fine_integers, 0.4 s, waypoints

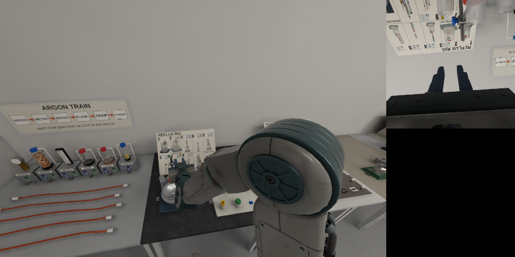R 431 361 288, 86 46 -23, -47 88 0, 24. Base. Camera 10 174 763, 82 23 -53, 27 -96 0
43084,36076,28766,-4441,17578,3508,2432,0,0,0

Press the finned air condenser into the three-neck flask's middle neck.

49434,23520,32041,-4846,20794,2784,2432,1,0,-2
